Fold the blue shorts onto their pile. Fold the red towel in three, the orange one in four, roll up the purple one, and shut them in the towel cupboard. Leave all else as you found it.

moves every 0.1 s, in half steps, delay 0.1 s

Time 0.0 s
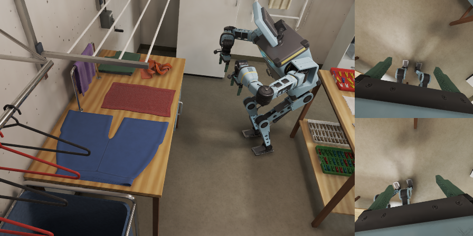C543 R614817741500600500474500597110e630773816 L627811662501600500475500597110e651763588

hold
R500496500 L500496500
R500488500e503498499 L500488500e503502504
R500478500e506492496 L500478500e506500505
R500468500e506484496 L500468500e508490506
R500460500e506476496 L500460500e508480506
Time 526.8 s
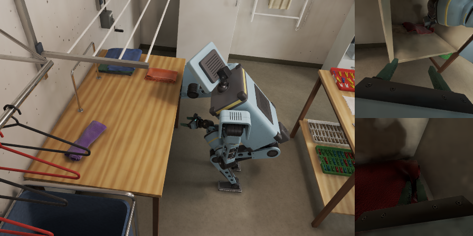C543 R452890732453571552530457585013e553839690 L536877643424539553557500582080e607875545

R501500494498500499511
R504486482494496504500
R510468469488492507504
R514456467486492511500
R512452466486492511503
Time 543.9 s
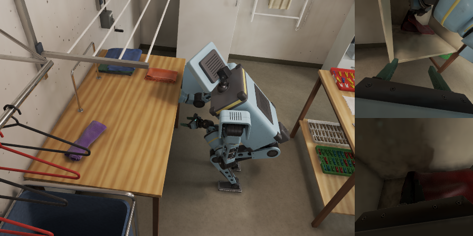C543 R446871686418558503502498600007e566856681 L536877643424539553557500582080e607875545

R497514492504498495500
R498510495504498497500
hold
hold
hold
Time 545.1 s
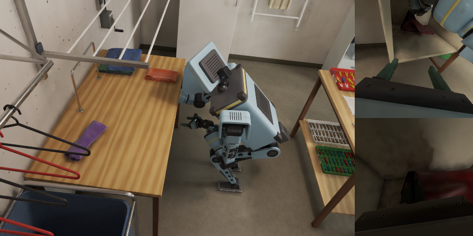C543 R447870686418557504503497600007e567856681 L536877643425539553557500582080e607875545

R509472513496504509500
R514476509497502507500
R517480506499502506500
R517482506501502507500
R517484506501502507500
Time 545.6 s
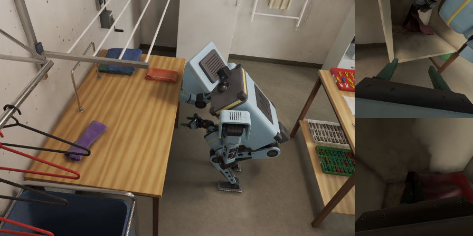C543 R451863688414551505506500600007e570859682 L536877643425539553557500582080e607875545

R517484506499502506500
R518484504500502504500
R522492501
R521500497
R522504495
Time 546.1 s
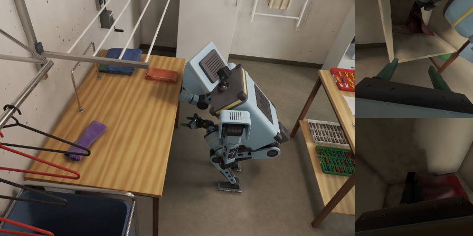C543 R456859689412547506507500600007e575862683 L536877643425539553557500582080e607875545

R523504493
R525504494499500497500
R523508493
R512512493500498496500
R502518490500498496500
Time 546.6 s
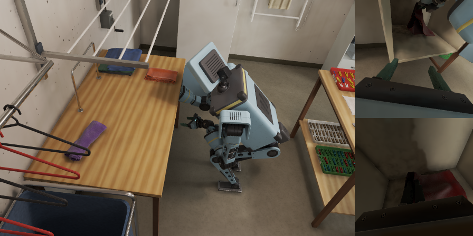C543 R462860688413548506507500600007e580865682 L536877643425539553557500582080e607875545

R498520490500498496500
R499522488499498493500
R499520488499500493500
R498518490501500494500
R499512493
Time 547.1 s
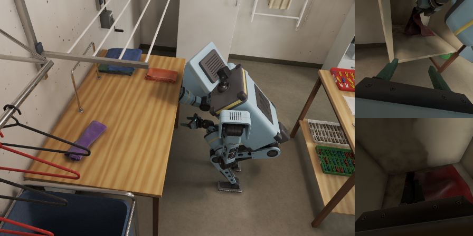C543 R462865685415553505506500600007e580865681 L536877643424539553557500582080e607875545

hold
hold
hold
hold
R499508497499498497500
R497518496501498494500
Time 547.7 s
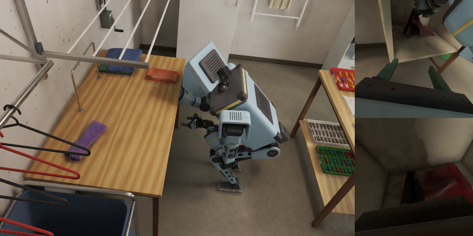C543 R462867684416555504505500600007e579865681 L536877643424539553557500582080e607875545

R495522496503498493500
R494520493503498495500
R494520493503498495500
R494518495503498495500
R487518494503498493500
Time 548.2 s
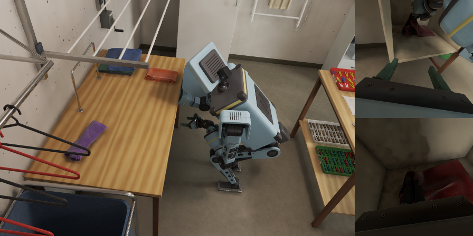C543 R461873683420559504503498600007e578864681 L536877643424539553557500582080e607875545

R481518493505500494500
R479520492507500494500
R478520494507498494500
R477518493505498494500
R478516494505500494500
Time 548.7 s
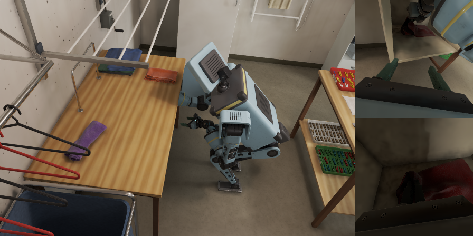C543 R456878681423564506501492600007e573861679 L536877643424539553557500582080e607875545

R487512494504500495500
R496504498
hold
hold
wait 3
R490506498504500497500
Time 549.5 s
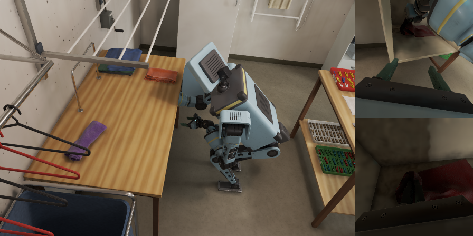C543 R453880680425565507501490599007e570859678 L536877643425539553557500582080e607875545

R479514497507500494500
R474516494510500494500
R476518495510500494500
R476516495509500495500
R476516495509500495500
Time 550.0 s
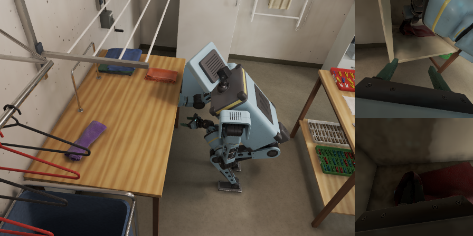C543 R448883679428568512500484599007e564855677 L536877643424539553557500582080e607875545

R478516496509500495500
R480514495509500495500
R482514496507500494500
R482514496504500495500
R482516496504500495500
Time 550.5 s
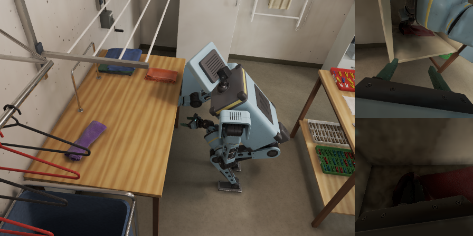C543 R443887678431570517499476597007e557849674 L536877643424539553557500582080e607875545

R482516496506500496500
hold
R496504498
hold
hold
